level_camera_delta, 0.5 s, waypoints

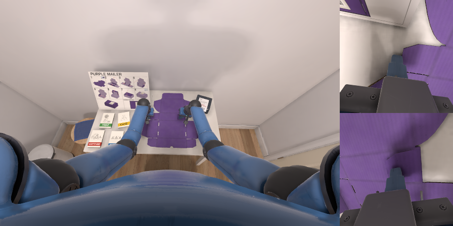R 81 876 475, -33 93 15, 94 34 -2, 0. L -162 885 481, 0 99 14, 100 1 -2, 0. Base. Camera 1699, 0 86 50, 100 0 0

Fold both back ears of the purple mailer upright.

R501505500500500500500 L506493500500501500501 B500500500
